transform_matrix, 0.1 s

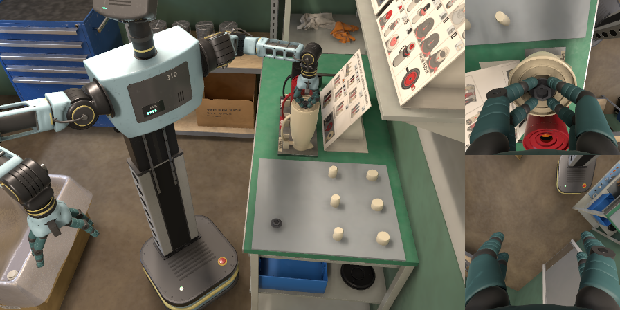R 380 -418 492, 0 0 -100, 0 100 0, 112, tips 19 -66 131, 19 66 131, -19 66 131, -19 -66 131. L 152 581 262, 0 0 -100, -72 -69 0, 13, tips 19 14 129, 19 -15 129, -19 -15 130, -19 15 129. Base. Camera 1029 -362 1284, -58 38 -72, 58 81 -4
right matrix: -1.000 0.000 -0.001 0.380 0.000 1.000 0.002 -0.418 0.001 0.002 -1.000 0.492; gripper: 0.112; thumb: 0.019 -0.066 0.131; index: 0.019 0.066 0.131; middle: -0.019 0.066 0.131; ring: -0.019 -0.066 0.131
left matrix: 0.694 -0.720 0.001 0.152 -0.720 -0.694 0.004 0.581 -0.003 -0.004 -1.000 0.262; gripper: 0.013; thumb: 0.019 0.014 0.129; index: 0.019 -0.015 0.129; middle: -0.019 -0.015 0.130; ring: -0.019 0.015 0.129
base: 0.000 0.000 0.000

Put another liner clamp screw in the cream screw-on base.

right matrix: -1.000 0.000 -0.002 0.380 0.000 1.000 0.001 -0.418 0.002 0.001 -1.000 0.492
left matrix: 0.698 -0.716 0.000 0.152 -0.716 -0.698 0.004 0.581 -0.003 -0.003 -1.000 0.261; gripper: 0.000; thumb: 0.018 0.010 0.128; index: 0.019 -0.006 0.126; middle: -0.019 -0.006 0.126; ring: -0.019 0.006 0.126
